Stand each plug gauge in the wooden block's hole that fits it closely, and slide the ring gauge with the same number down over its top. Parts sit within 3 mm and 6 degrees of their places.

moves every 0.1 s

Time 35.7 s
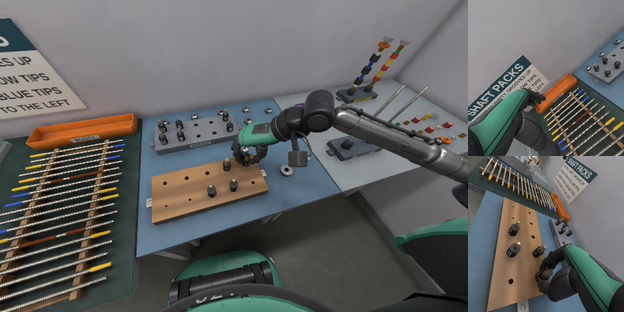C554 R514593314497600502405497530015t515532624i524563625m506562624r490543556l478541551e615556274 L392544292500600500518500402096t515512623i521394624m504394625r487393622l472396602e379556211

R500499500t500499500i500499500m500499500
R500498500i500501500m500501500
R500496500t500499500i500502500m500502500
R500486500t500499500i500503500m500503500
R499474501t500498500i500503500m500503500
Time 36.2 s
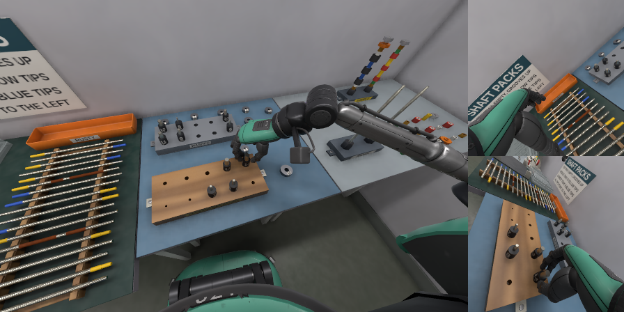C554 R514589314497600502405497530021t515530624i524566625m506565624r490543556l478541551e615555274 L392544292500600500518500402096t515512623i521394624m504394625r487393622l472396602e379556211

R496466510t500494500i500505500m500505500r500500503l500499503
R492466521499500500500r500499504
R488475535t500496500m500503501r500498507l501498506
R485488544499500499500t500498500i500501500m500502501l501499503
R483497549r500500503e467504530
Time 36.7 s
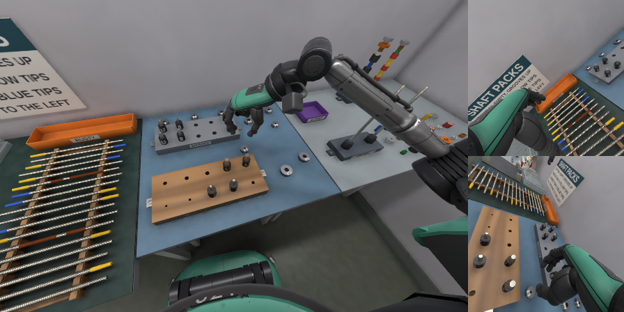C554 R509577327497600500405497530031t515524624i524570625m506570625r490541563l478539556e605557286 L392544292500600500518500402096t515512623i521394624m504394625r487393622l472396602e379556211

R482499550r500500502l500500502
R483499550500500499500r500500502
R483500549r500500502
R483504549r500500502l501500502
R484510546501501500500
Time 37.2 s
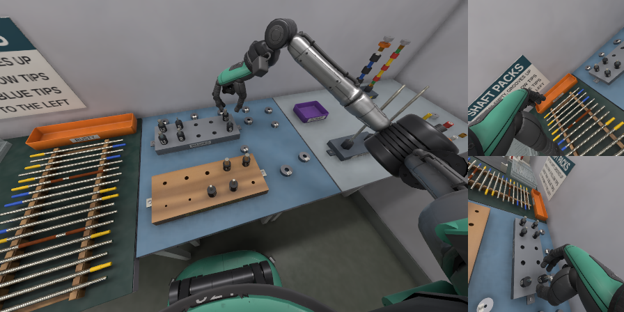C554 R499578355499600499404499530032t515523624i524570625m506571625r490541566l479539559e586556299 L392544292500600500518500402096t515512623i521394624m504394625r487393622l472396602e379556211

R489524535
R494536521
R499537510
R500528503501500500500
R501515500
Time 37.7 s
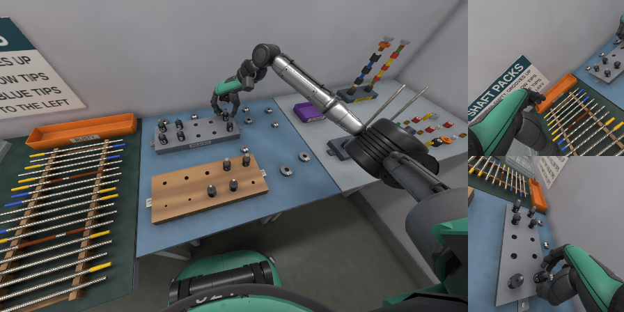C554 R496592362499600499405499530032t515523624i524570625m506571625r490541566l479539560e578560300 L392544292500600500518500402096t515512623i521394624m504394625r487393622l472396602e379556211

R500506499
hold
R500500500
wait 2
Rt500504500i500495500m500494500
Rt500510500i500489500m500489500
Rt500511501i500489500m500489500
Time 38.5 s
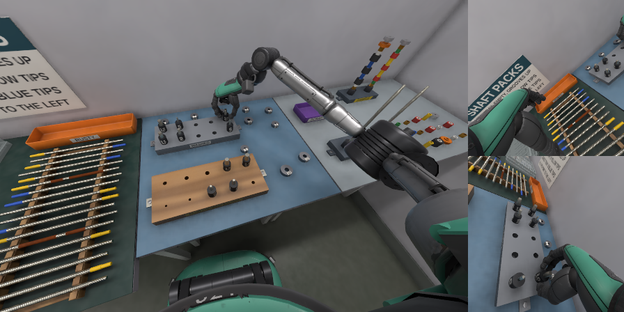C554 R496593362499600500405499530022t515528624i524565626m506565626r490541566l479539560e578561300 L392544292500600500518500402096t515512623i521394624m504394625r487393622l472396602e379556211

Rt500505501i499494500m500494500
Rt501500499i499499499m500499499
Rt501506497i499498498m500498498r500500498l500500499
Rt501511496i499496498m500496497r500500497l500500497
Ri499495499r500500497
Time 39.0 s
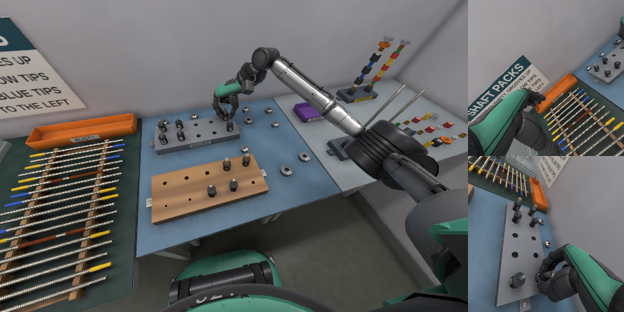C554 R496593362499600500405499530016t515530624i524562625m506561625r490541565l479539558e578561300 L392544292500600500518500402096t515512623i521394624m504394625r487393622l472396602e379556211

Rm500495498r500500497l501500497
R500498500i499494498r500500497
R500494500i499494498r500500497l501501498
R500486500r500500497l500500498
R500474499
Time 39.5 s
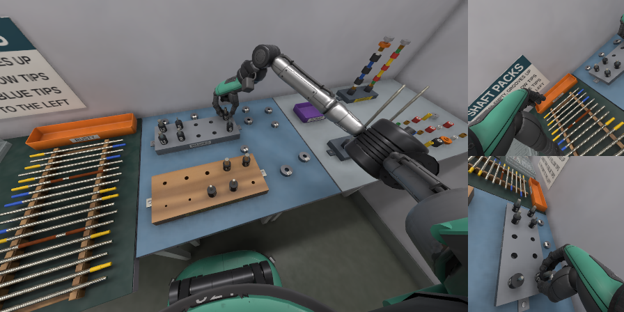C554 R496591362499600499405499530015t515531624i524561625m507561625r490541560l479540554e578560300 L392544292500600500518500402096t515512623i521394624m504394625r487393622l472396602e379556211

R499461498r500501497l500500498e500482507
R494459489
R485465474
R478478461r500501498l500501499
R474488455
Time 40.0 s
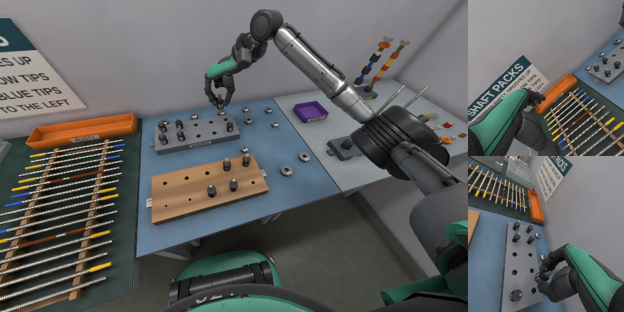C554 R491574353499600500405499530015t515531624i524561625m507561625r490542557l479540552e579554303 L392544292500600500518500402096t515512623i521394624m504394625r487393622l472396602e379556211

R473496453
R472499452t501510497r499501499l500501499
R472500452499500501500
R472500452
R472500452
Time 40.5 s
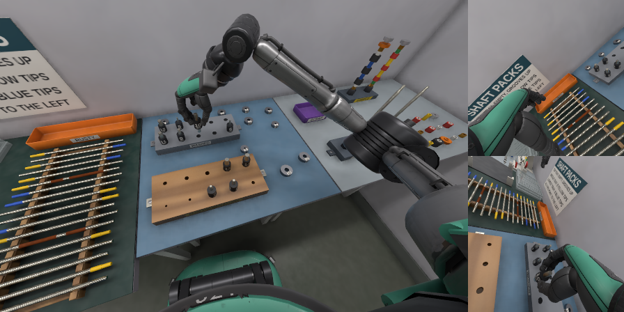C554 R477573328498600499405499530015t515531624i524561625m507561625r490543556l478542551e576558302 L392544292500600500518500402096t515512623i521394624m504394625r487393622l472396602e379556211

R472500452e484501504
R472501452
R473501452
R474508455
R477519460500500501500
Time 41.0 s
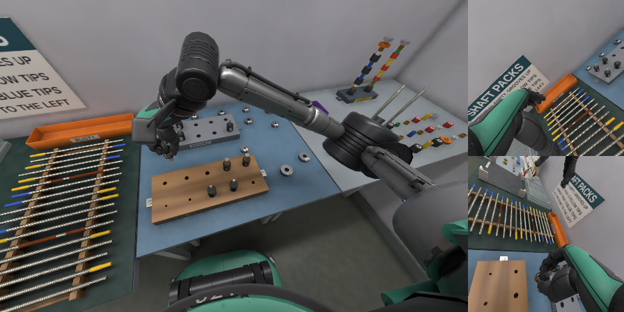C554 R463574304498600499405499530015t515531624i524561625m507561625r490543556l478542551e565559304 L392544292500600500518500402096t515512623i521394624m504394625r487393622l472396602e379556211

R484526471
R492527485
R498521496
hold
R501502500
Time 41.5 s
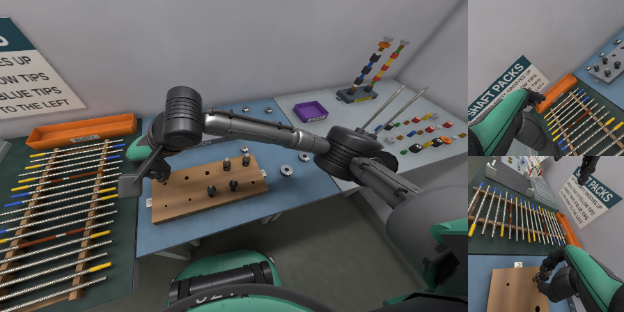C554 R459585296497600499405498530015t515531624i524561625m507561625r490543556l478542551e563565301 L392544292500600500518500402096t515512623i521394624m504394625r487393622l472396602e379556211

hold
R500500500
hold
hold
hold
R500500500
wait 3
R500502501501500500500
R499505501
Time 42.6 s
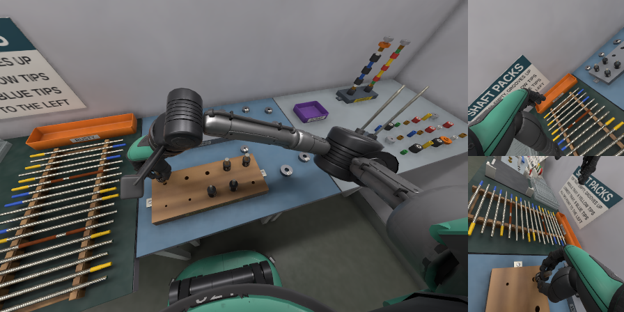C554 R459586296497600500405497530015t515531624i524561625m507561625r490543556l478542551e563565301 L392544292500600500518500402096t515512623i521394624m504394625r487393622l472396602e379556211

R499507501501500500500
R499507501
R500505501t500510497i500495499m499496499
hold
hold
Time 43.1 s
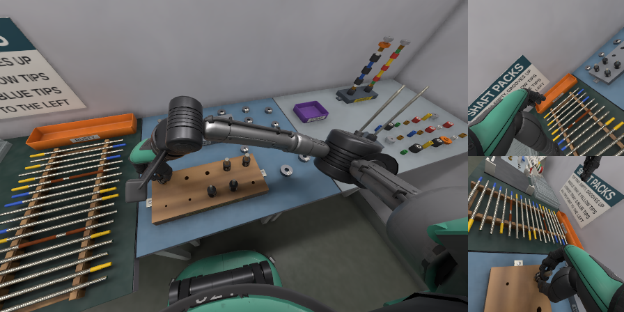C554 R458589296497600500405497530015t514531624i525562626m506561625r490543556l478542551e563567301 L392544292500600500518500402096t515512623i521394624m504394625r487393622l472396602e379556211

hold
hold
R500499499
hold
R500499499
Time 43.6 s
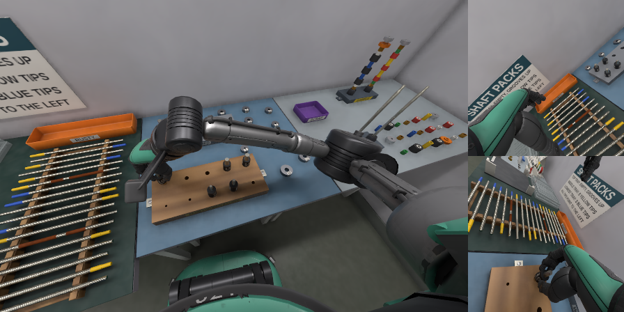C554 R458589296497600500405497530015t514531623i525562626m506561625r490543556l478542551e563567301 L392544292500600500518500402096t515512623i521394624m504394625r487393622l472396602e379556211

hold
hold
R501504499
R501509499
R501510499
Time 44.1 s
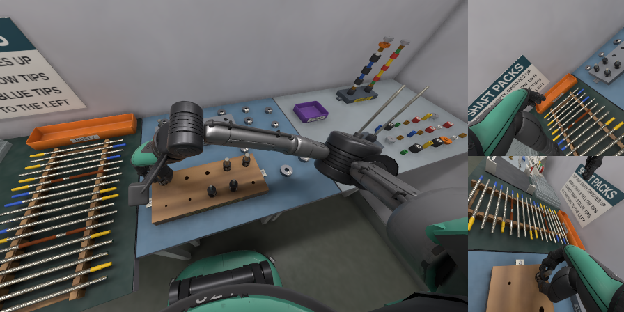C554 R458591296497600500405497530015t514531623i525562626m506561625r490543556l478542551e564567300 L392544292500600500518500402096t515512623i521394624m504394625r487393622l472396602e379556211

R501508500
hold
hold
hold
Rt501505499i499497499m500498499
Rt500501500i500499500m500499500
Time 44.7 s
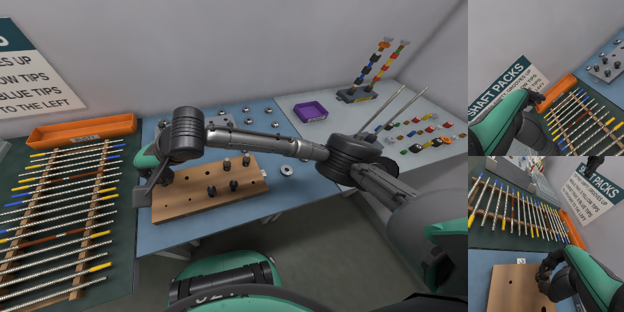C554 R458592296497600500405497530015t514531623i525562626m506561625r490543556l478542551e564568299 L392544292500600500518500402096t515512623i521394624m504394625r487393622l472396602e379556211

R500499499t500499500i500501500m500501500
R500496499t500499500i500502500m500502500
R500486500t500498500i500502500m500502500
R499475501t500497500i500503500m500503500
R497467509t501493500i500507500m500507500r500499504l500499503
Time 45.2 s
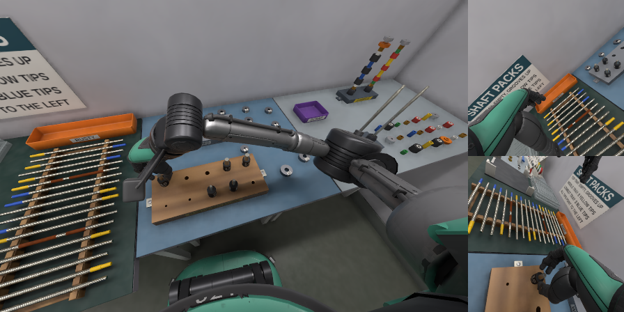C554 R458586296497600500405497530023t514528624i525565626m506565626r490543556l478542551e563566301 L392544292500600500518500402096t515512623i521394624m504394625r487393622l472396602e379556211

R495465519t501495501i499506500
R492475532r500498507l501498506
R488487542499500499500l501500503
R487496548r500500503l500500503e488487506
R487499549r500500502l500500502
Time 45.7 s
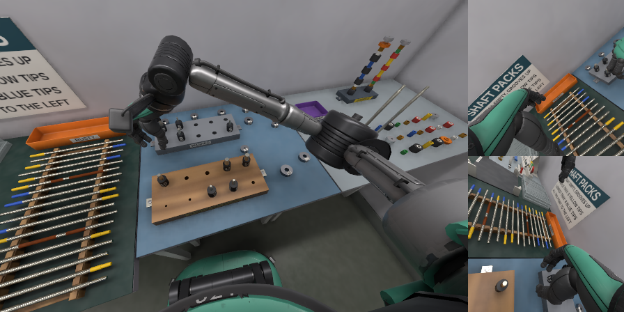C554 R453577316499600499405499530032t514523625i524571626m506571626r490541563l478540557e557558304 L392544292500600500518500402096t515512623i521394624m504394625r487393622l472396602e379556211

R488504548500500500500r500500502
R489511544
R492524532r500500501l501500501
R496535518501500500500r500500501
R499535507
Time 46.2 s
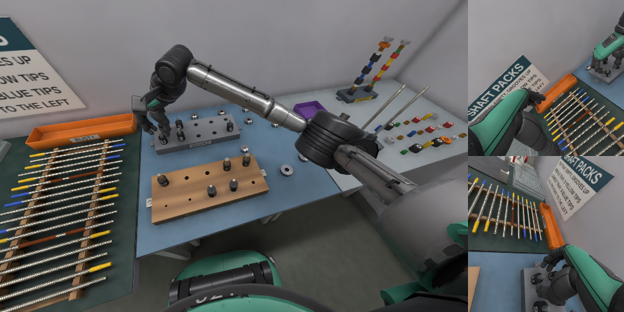C554 R448588332499600499405500530032t514523625i524571626m506571626r490541566l479540559e551558304 L392544291500600500518500402096t515512623i521394624m504394625r487393622l472396602e379556211

R500527501l500499501
R500515500
hold
hold
hold
Rt501507500i500493500m500494500
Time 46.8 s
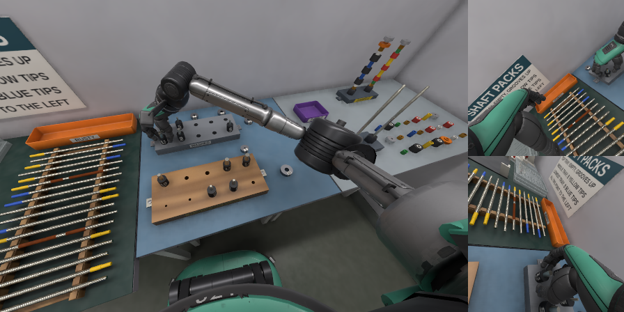C554 R448593332499600499405499530032t514523625i524571626m506571626r490540566l478539560e551562303 L392544292500600500518500402096t515512623i521394624m504394625r487393622l472396602e379556211

Rt501512500i500488500m500488500
Rt501505499i499497499m500497499
Rt500509497i499495498m500496498r500500498l501501498
Rt501512496i499494498m500496498r500500497
Rm500495498r500500497l501501497
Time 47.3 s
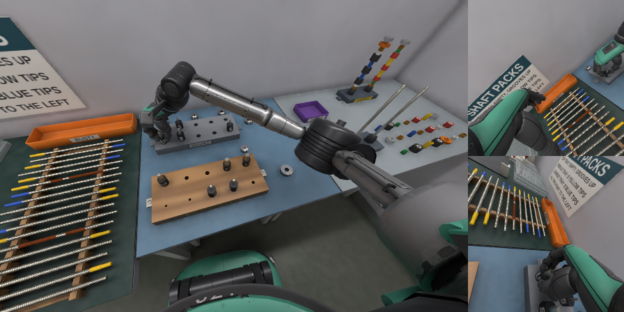C554 R448593332499600499405499530016t515532624i524563625m506563625r490540564l479540558e551562303 L392544291500600500518500402096t515512623i521394624m504394625r487393622l472396602e379556211

Rr500500497
R500498499i499494498r500500497l500500498
R500494499r500500497l500500498
R500487500r500500497l500500498
R501476499
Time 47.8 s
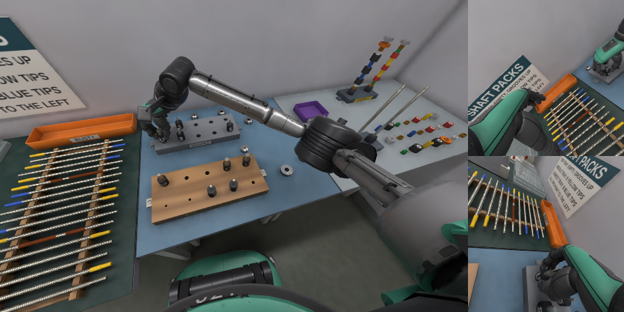C554 R448590332499600499405499530015t515532624i524563625m506562624r490540560l479540554e551561303 L392544291500600500518500402096t515512623i521394624m504394625r487393622l472396602e379556211

R501463498r500501497l500501498
R507459491e504482507
R516464477e516488505
R526476466r500501498l500501498e526498501
R531488459e531506497
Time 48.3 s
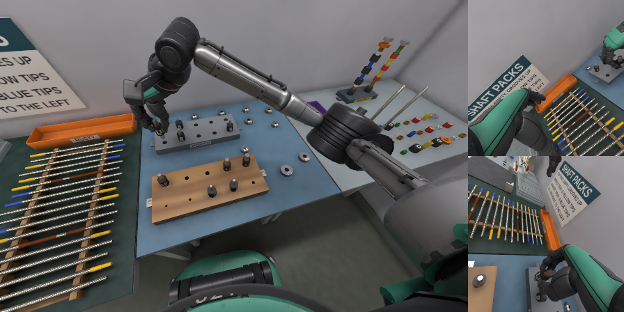C554 R454574324499600500405499530015t515532624i524563625m506562624r490541557l478541552e556555306 L392544292500600500518500402096t515512623i521394624m504394625r487393622l472396602e379556211

R532497457499500501500e533509495
R532502456
R530510459
R527520464500500500500
R520528474
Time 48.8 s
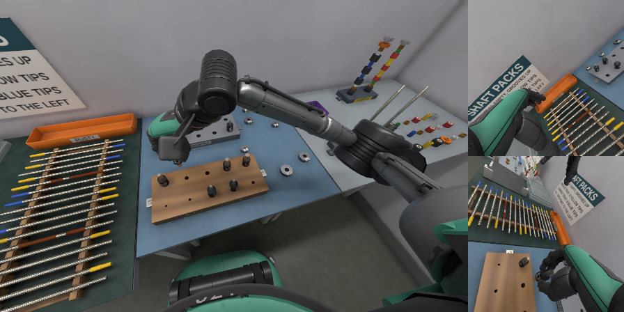C554 R470577303497600500405497530015t515532624i524563625m506562624r490542556l478542551e573561301 L392544292500600500518500402096t515512623i521394624m504394625r487393622l472396602e379556211

R510529487
R502522496
hold
R500502500
hold
hold
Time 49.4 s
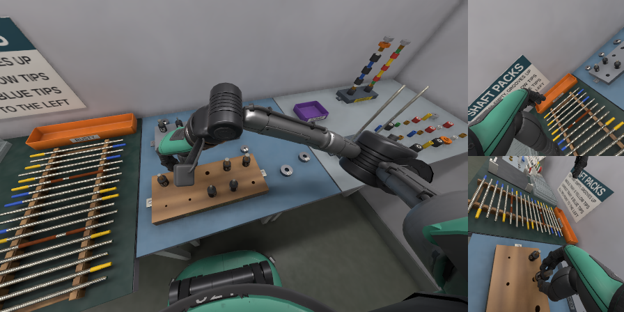C554 R473585300497600500405498530015t515532624i524563625m506562624r490542556l478542551e577565298 L392544292500600500518500402096t515512623i521394624m504394625r487393622l472396602e379556211

R500502500502500500500
R500505500503500500500
R500508500
R500508501501500500500
R500505501
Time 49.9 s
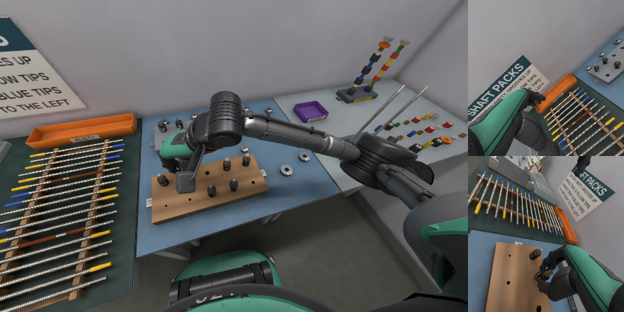C554 R472588300497600503405497530015t515532624i524563625m506562624r490542556l478542551e578566297 L392544292500600500518500402096t515512623i521394624m504394625r487393622l472396602e379556211

hold
R500500500
hold
R500501500
R500505499
R501509499
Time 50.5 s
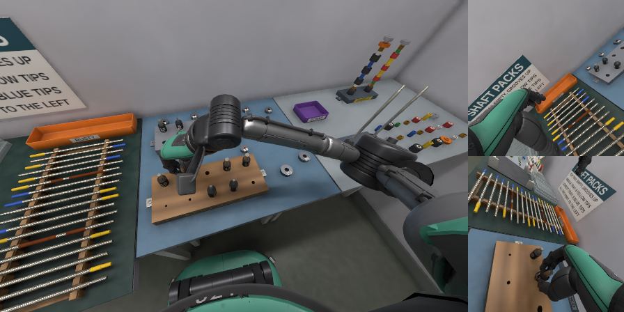C554 R472590300497600503405497530015t515532624i524563625m506562624r490542556l478542551e578567297 L392544292500600500518500402096t515512623i521394624m504394625r487393622l472396602e379556211

R501509500
R500507500
hold
hold
hold
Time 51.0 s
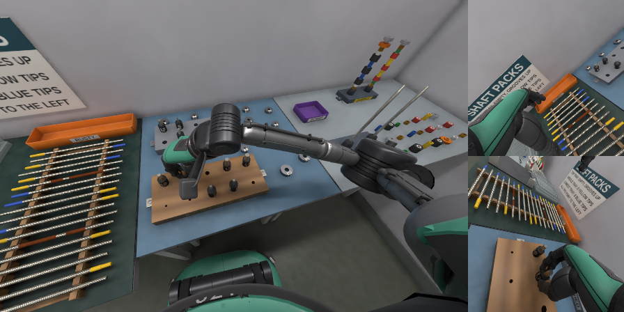C554 R472593300497600503405497530015t515532624i524563625m506562624r490542556l478542551e579568296 L392544292500600500518500402096t515512623i521394624m504394625r487393622l472396602e379556211

Rt501505499i499497499m500498499
Rt501500500i500499500m500499500
R501498500t500499500i500501500m500501500
R501496500t500499500i500502500m500502500
R500487500t500498500i500502500m500503500
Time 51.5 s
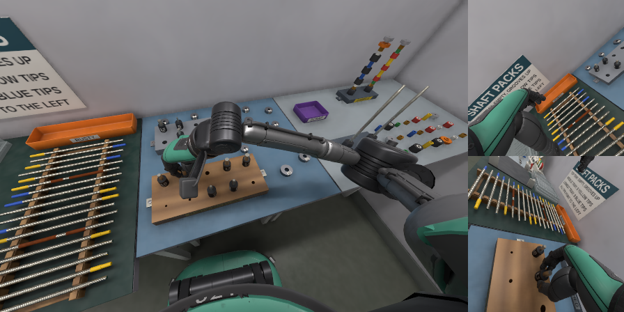C554 R473592300497600503405497530019t515530624i524565625m506564625r490542556l478542551e579568296 L392544292500600500518500402096t515512623i521394624m504394625r487393622l472396602e379556211

R499476501t500497500i500503500m500503500
R497466508500499500500t500494500i500505500m500505500r500500503l500499503
R494464518499497499500t500494500m500505500r500499504
R490473531499495499500r500498507l501498506
R487486542499494500500m500502501r500499505l501499503
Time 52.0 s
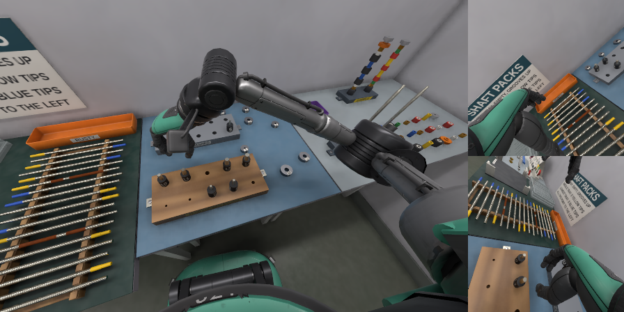C554 R469577310498600502403498525032t515523624i524570625m506570625r490540562l478540556e573561301 L392544292500600500518500402096t515512623i521394624m504394625r487393622l472396602e379556211

R486496547499494500500r500500504l500500503
R486499548499494500500r500500502l500500502e481489508
R486504547499494499500r500500502
R487511545499494500500r500500502
R491524532499496500500l500500501
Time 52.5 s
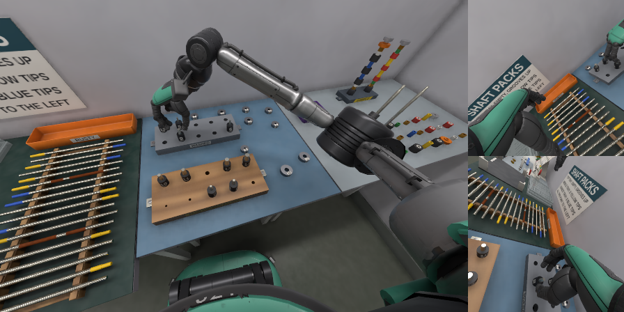C554 R462580334499600499401499514033t515523624i524570625m506571626r490540566l478540558e562557305 L392544292500600500518500402096t515512623i521394624m504394625r487393622l472396602e379556211

R496535518500498500500
R499535507
R500527502l501499501
R500515499
hold
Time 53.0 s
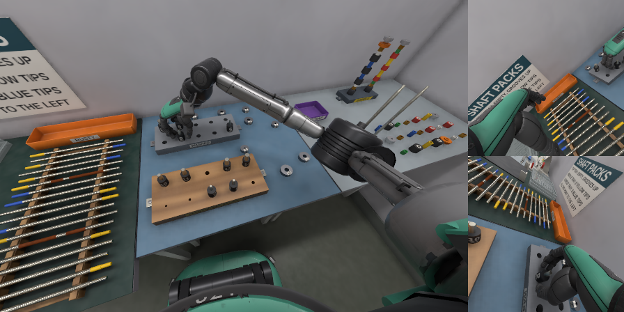C554 R461593336499600499401499513033t515523624i524570625m506571626r490540566l479539560e561562303 L392544292500600500518500402096t515512623i521394624m504394625r487393622l472396602e379556211

hold
R500499500
Rt500502500i500497500m500497500
Rt500508500i500491500m500491500
Rt500511500i500488500m500488500
Rt500502500i499498500m500498500
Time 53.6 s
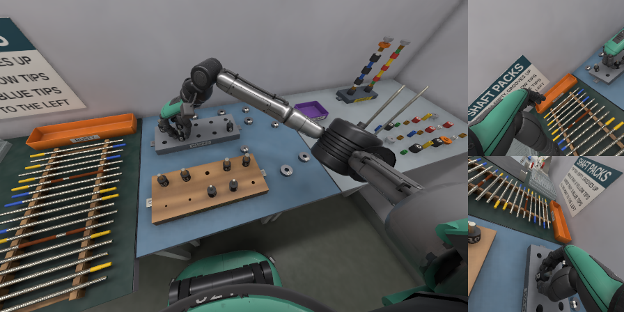C554 R461593336499600499401499514017t515530625i524562626m506562626r490540566l479539560e561562303 L392544292500600500518500402096t515512623i521394624m504394625r487393622l472396602e379556211

Rt500505499i499498499m500498499r500500499l500501499
Rt501510497i499496498m500497497r500500497l500500497
Ri499494498m500495497l501500497
R500499500t501510497i499494498m500494498r500500497l501500497
R500497500m500495499r500500497l501501497
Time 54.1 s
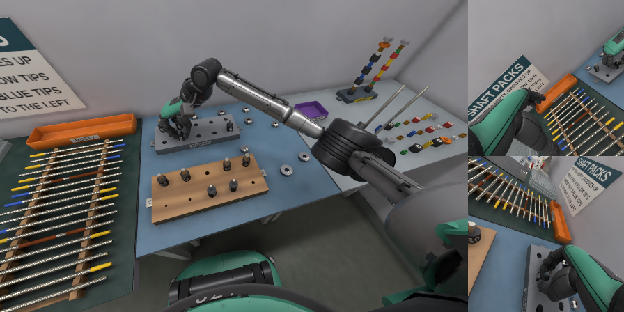C554 R461593336499600499401499513015t515532624i523562625m506562625r490540562l479539556e561562303 L392544292500600500518500402096t515512623i521394624m504394625r487393622l472396602e379556211

R500490500r500500497
R500480499r500500497l500500498
R502466498r500500497l500500498
R506457495500499500500
R520461487500495500500e517485504
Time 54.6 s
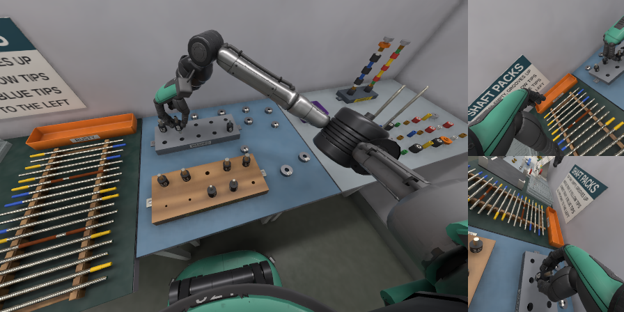C554 R463578335499600499401499512015t515532624i523562625m506562625r491540558l479540553e561557305 L392544292500600500518500402096t515512623i521394624m504394625r487393622l472396602e379556211

R535472476500491500500r499501498l500501499
R545485470500490500500
R548495468499490500500
R548500468499490500500r500501499l500501499
R548500468499489500500
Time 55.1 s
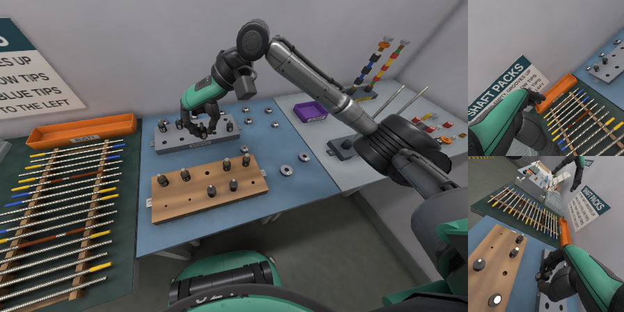C554 R486573320498600500400498495015t515532624i523562625m506562625r490541557l478541551e581558301 L392544292500600500518500402096t515512623i521394624m504394625r487393622l472396602e379556211

R548500467499489500500
R548501467499489500500t500509498r500502499
R549502467499489500500
R548505468499489500500
R544514470499490500500
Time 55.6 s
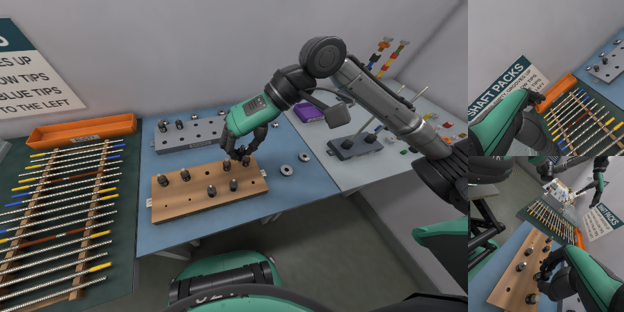C554 R511574304497600500403497476016t515531624i523562625m506562625r490543556l478542551e604557286 L392544292500600500518500402096t515512623i521394624m504394625r487393622l472396602e379556211

R537524475499492499500
R523529484499495499500
R510528494
R502518499
hold
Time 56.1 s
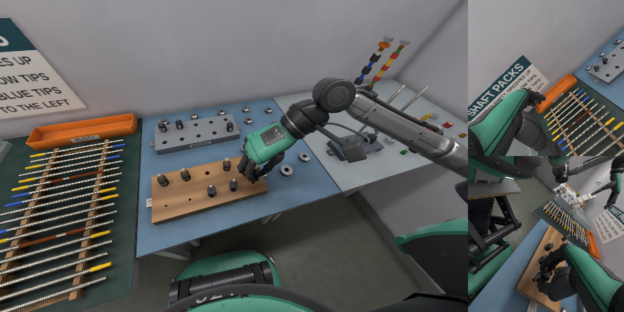C554 R519586298498600499405498470016t515531624i523562625m506562625r490543556l478542551e615555274 L392544292500600500518500402096t515512623i521394624m504394625r487393622l472396602e379556211

hold
hold
R499502499501500499500
R499505499502500499500
R498507500502500499500
R499508500
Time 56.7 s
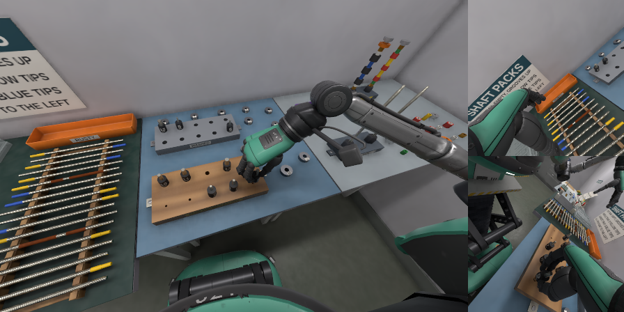C554 R518587298499600500405499470016t515531624i523562625m506562625r490543556l478542551e615555274 L392544292500600500518500402096t515512623i521394624m504394625r487393622l472396602e379556211

hold
R500502500
hold
hold
R500504500
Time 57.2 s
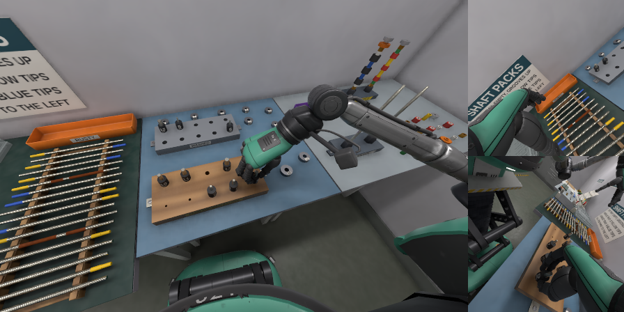C554 R518589298499600501405500470016t515531624i523562625m506562625r490543556l478542551e615556274 L392544292500600500518500402096t515512623i521394624m504394625r487393622l472396602e379556211

R501509499
R501510499
R500508500
hold
R500501500t501510497i500495499
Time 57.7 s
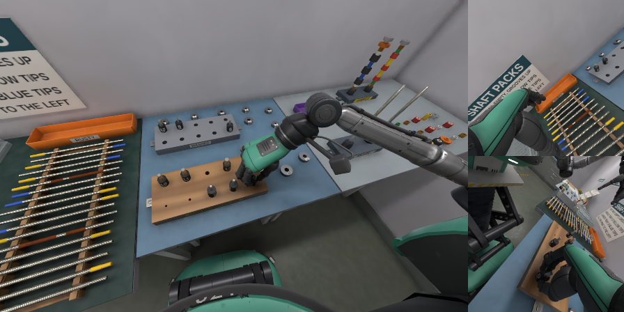C554 R518593298499600501405500470015t515531624i523562625m506562625r490543556l478542551e615557273 L392544292500600500518500402096t515512623i521394624m504394625r487393622l472396602e379556211

hold
hold
Rt501505499i499498499m500497499
R500499500t500499500i499500500m500499500
Rt500499500i500501500m500501500
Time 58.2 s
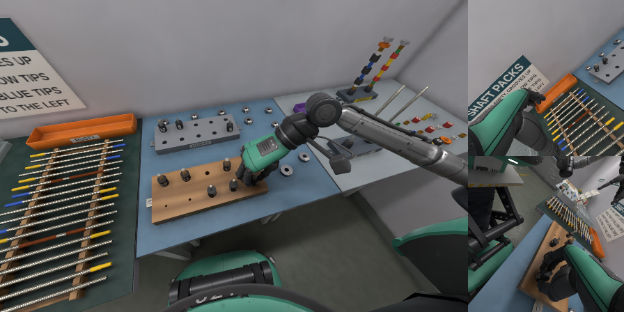C554 R518593298499600501405500470017t515531624i524562625m506562625r490543556l478542551e615557273 L392544292500600500518500402096t515512623i521394624m504394625r487393622l472396602e379556211

R500496500t500499500i500502500m500502500e501495501
R500485499t500498500i500502500m500503500
R500473501t500497500i500503500m500503500
R496466511t500494500i500506500m500506500r500498504l500499503
R492465523i500506500
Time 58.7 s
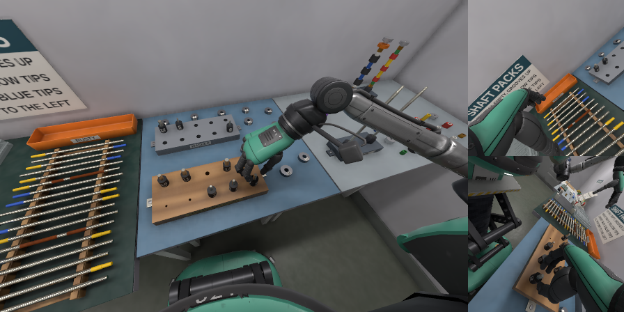C554 R518586299499600501405500470023t515527624i524565625m506566625r490543556l478542551e614555276 L392544292500600500518500402096t515512623i521394624m504394625r487393622l472396602e379556212

R487475536r500498507l501498506
R484488545499500500500
R483497550r500500504l500500503
R483499551r500500502l500500502
R483500551r500500502
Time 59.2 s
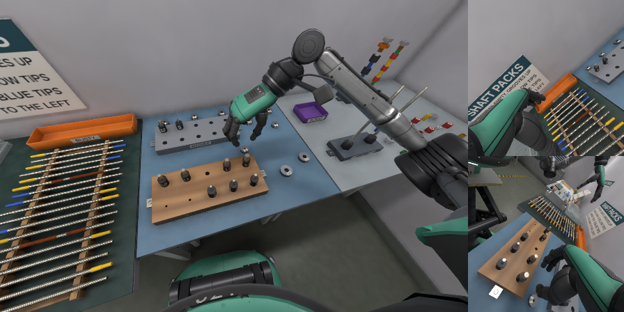C554 R510577322499600499405499470032t515523624i524571625m506570625r490541564l478540558e597559291 L392544292500600500518500402096t515512623i521394624m504394625r487393622l472396602e379556211

R483500551500500500500
R483503550l500500501e465492523
R484509548r500500501
R488523537
R493535523
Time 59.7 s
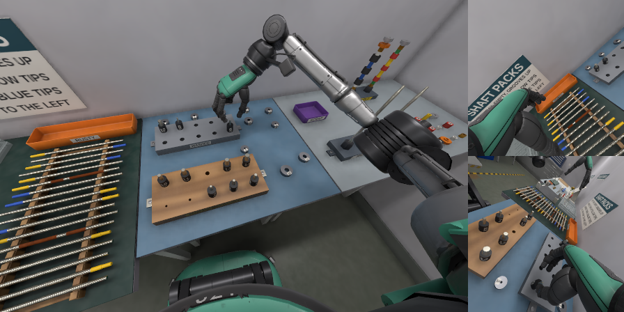C554 R501581346499600498405499470032t515523624i524571625m506570625r490540566l478539559e580556301 L392544292500600500518500402096t515512623i521394624m504394625r487393622l472396602e379556211

R498536511
R500529503
R501516500
hold
R500500500500500500500
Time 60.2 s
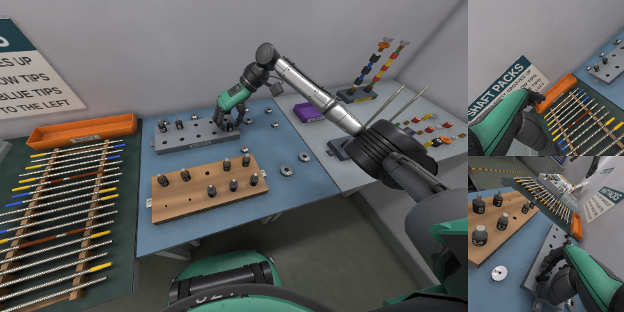C554 R500593349499600499405499470032t515523624i524571625m506570625r490540566l478539559e578561300 L392544292500600500518500402096t515512623i521394624m504394625r487393622l472396602e379556211

hold
R500500500
Rt500502500i500497500m500497500
Rt500508500i500492500m500491500
Rt500512500i500488500m500489500
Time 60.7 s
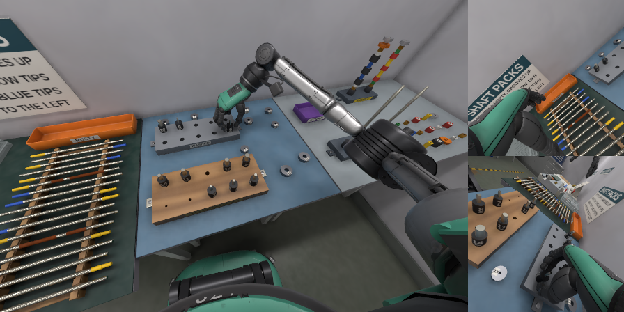C554 R500593349499600499405499470022t515528624i524565625m506564626r490540566l478539559e578561300 L392544292500600500518500402096t515512623i521394624m504394625r487393622l472396602e379556211

Rt501504499i500498499m500498499r500500499
Rt501507498i499498499m500497498r500500497l501500498
Rt501511496i499497498m500495497
Rt501509498i499495499r500500497l501500497
R500499500t500508498r500500497
